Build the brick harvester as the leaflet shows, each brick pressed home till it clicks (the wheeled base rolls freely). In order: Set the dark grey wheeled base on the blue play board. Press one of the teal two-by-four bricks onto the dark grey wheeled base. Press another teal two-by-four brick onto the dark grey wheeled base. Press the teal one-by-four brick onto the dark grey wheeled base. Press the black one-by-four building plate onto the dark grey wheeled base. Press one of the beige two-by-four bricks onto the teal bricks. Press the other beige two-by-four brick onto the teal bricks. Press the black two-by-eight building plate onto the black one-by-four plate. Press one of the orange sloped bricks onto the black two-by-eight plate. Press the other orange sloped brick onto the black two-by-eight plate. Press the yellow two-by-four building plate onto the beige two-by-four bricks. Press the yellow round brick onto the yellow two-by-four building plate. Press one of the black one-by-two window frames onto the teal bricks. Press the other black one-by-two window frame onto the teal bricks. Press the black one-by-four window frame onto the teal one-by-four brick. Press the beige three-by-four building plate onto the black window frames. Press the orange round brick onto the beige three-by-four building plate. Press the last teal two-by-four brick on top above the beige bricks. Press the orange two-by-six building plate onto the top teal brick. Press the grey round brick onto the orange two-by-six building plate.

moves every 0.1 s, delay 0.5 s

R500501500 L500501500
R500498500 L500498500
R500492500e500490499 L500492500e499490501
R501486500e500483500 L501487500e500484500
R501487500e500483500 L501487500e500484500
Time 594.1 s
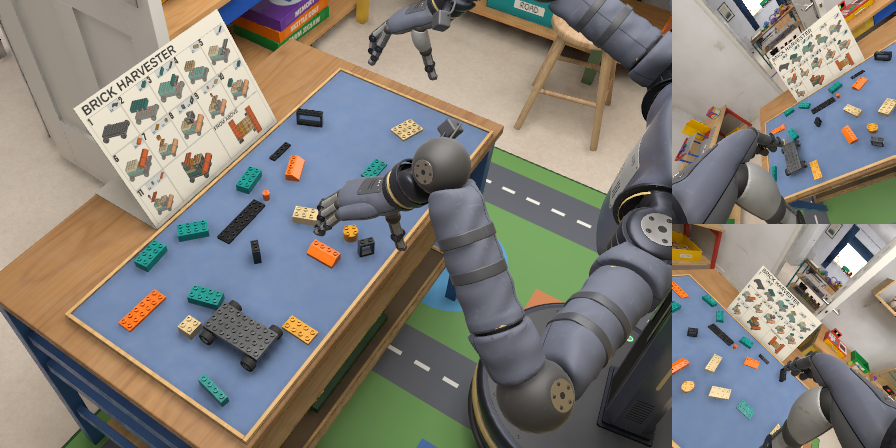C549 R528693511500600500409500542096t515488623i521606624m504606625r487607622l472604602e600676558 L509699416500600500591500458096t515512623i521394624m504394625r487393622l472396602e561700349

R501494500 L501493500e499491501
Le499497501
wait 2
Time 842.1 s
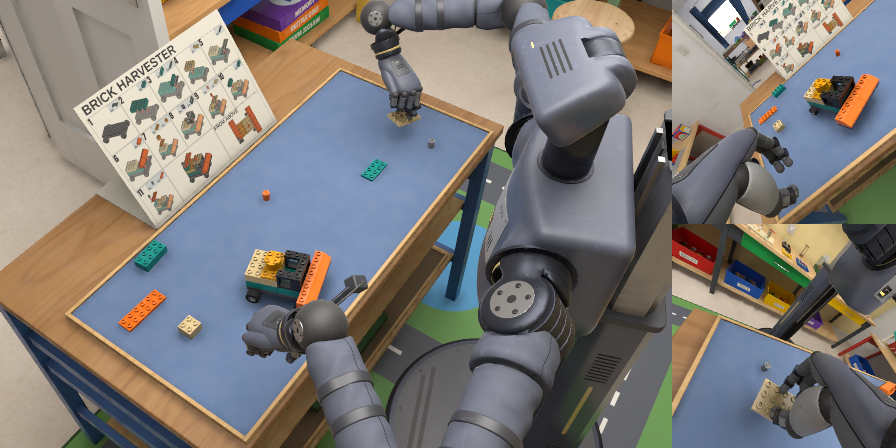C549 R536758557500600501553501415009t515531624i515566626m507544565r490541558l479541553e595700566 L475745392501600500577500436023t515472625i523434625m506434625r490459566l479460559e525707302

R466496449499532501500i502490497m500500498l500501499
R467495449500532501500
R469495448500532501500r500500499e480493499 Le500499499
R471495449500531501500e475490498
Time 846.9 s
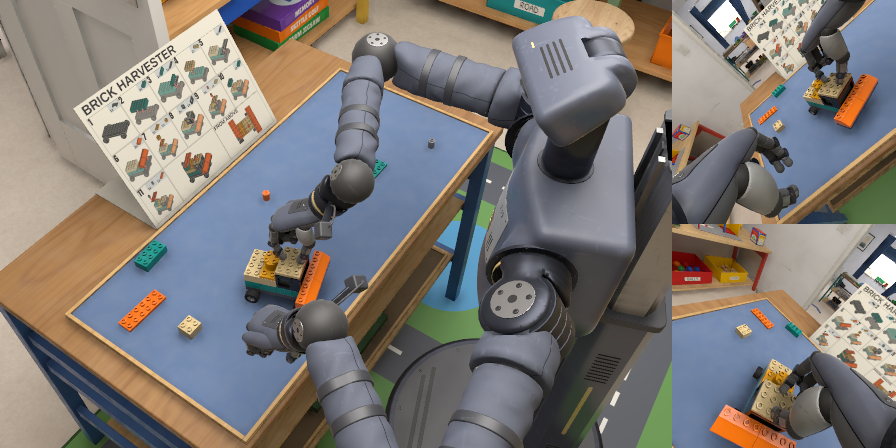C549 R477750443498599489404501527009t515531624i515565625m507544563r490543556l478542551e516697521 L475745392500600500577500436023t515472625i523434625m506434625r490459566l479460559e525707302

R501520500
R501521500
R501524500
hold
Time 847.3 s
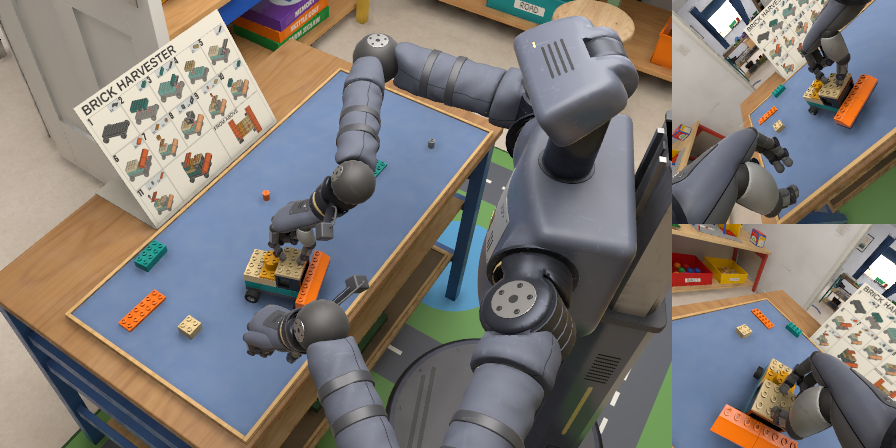C549 R477750443497599489404500527009t515531624i515566625m507544563r490543556l478542551e517698521 L476745392500600500577500436023t515472625i523434625m506434625r490459566l479460559e525707302

hold
R501519500
R502514500e499500500
R501509500e500497500
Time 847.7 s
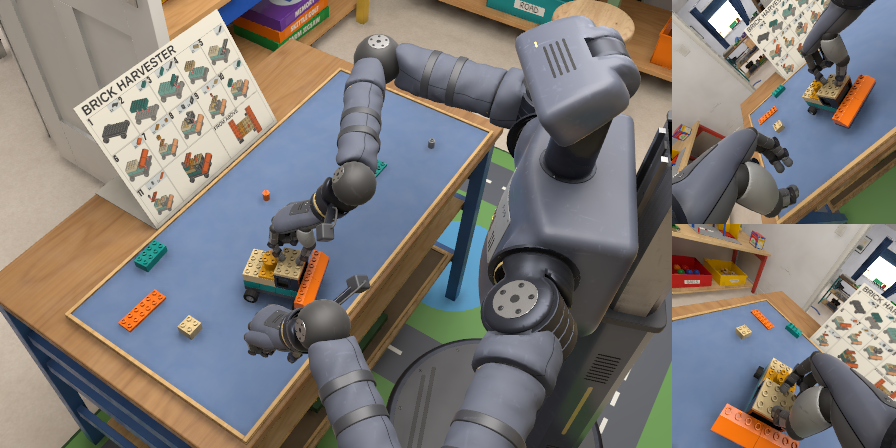C549 R477751443496599489404499527009t514532623i515567625m507544563r490543556l478542551e517699521 L476745392500600500577500436023t515472625i523434625m506434625r490459566l479460559e525707302

R501504500
hold
R500504500
hold
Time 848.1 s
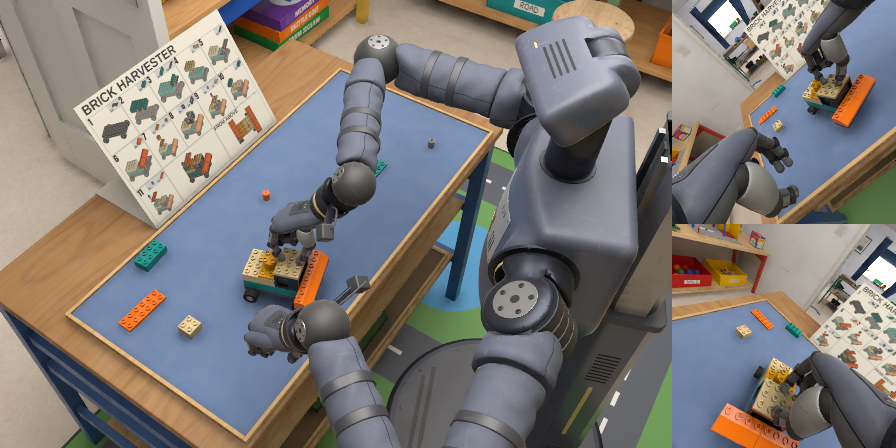C549 R477751443496599489404499527009t515532623i515567625m507544563r490543556l478542551e517699521 L476745391500600500577500436023t515472625i523434625m506434625r490459566l479460559e525707302

hold
hold
hold
hold
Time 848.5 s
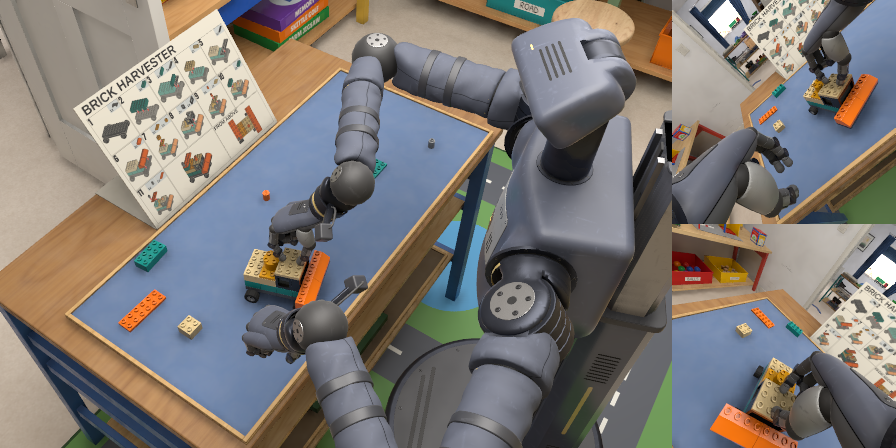C549 R477751443498599489404501527009t515531624i515566625m507544563r490543556l478542551e517697521 L475745391500600500577500436023t515472625i523434625m506434625r490459566l479460559e525707302

R500503500m500501500
Rt501506499i501493499m500500502r500500502l501499501
R500502500t500499500i500498500m500499507r500497504l500499503
Rt500495500i500502500m500499507r500498506l501497506
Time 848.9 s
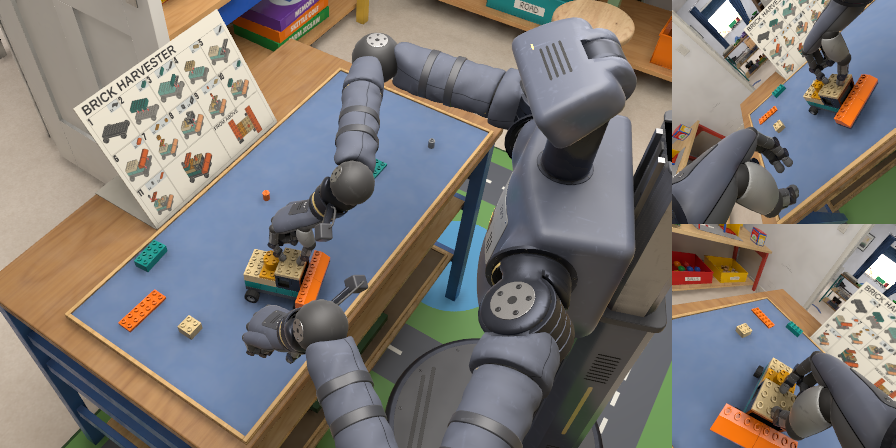C549 R477751443498599489404501527009t515531624i515566625m507544563r490543556l478542551e517697521 L475745392500600500577500436023t515472625i523434625m506434625r490459566l479460559e525707302

R500501500t500494500i499503500r500499504l501498506
Rt500494500i499504500r500500503
R500499500t500495501m499500502r500500502
R500496500r500500502l500500502
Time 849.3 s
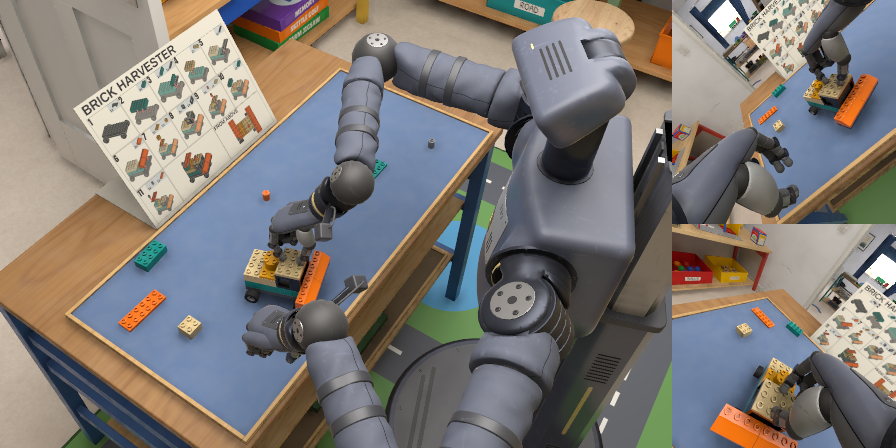C549 R477751443498599489404501527009t515531624i515566625m507545564r490542557l478541552e517697521 L475745392501600500577500436023t515472625i523434625m506434625r490459566l479460559e525707302

R500487500t500499500m500500502r500500502
R501480500t500502500i500499500m500500502r500500502
R501485500m500500502
Rm500500502
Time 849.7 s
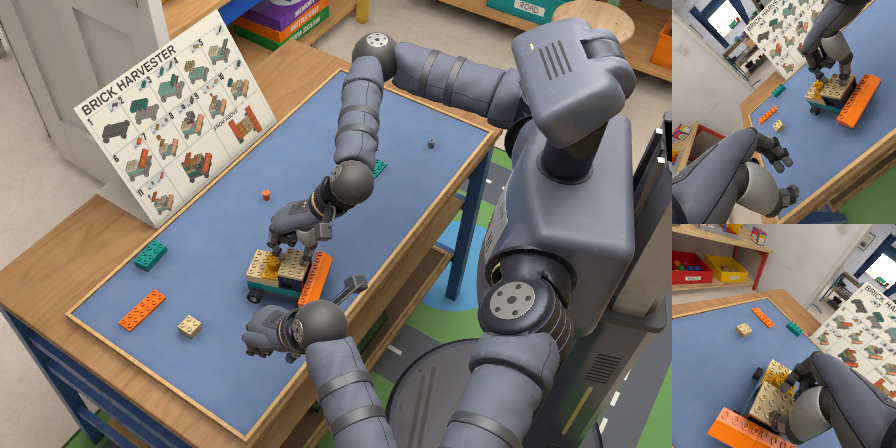C549 R477750443498599489404501527016t515525624i515568625m507544570r490540563l479539558e517697521 L475745392501600500577499436023t515472625i523434625m506434625r490459566l479460559e525707302

hold
hold
hold
hold
